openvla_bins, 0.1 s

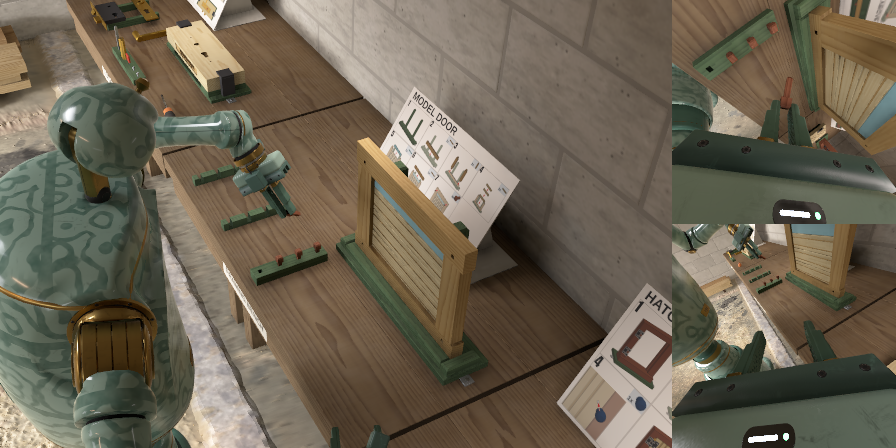R 32 326 1276, -6 -35 93, 100 -3 5, 54. L -106 -30 1768, 52 79 32, 81 -35 -46, 13. Base. Camera 1323, 0 -76 -65

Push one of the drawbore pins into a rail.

128 128 128 128 128 128 125 136 122 125 149 140 134 0 128 128 128
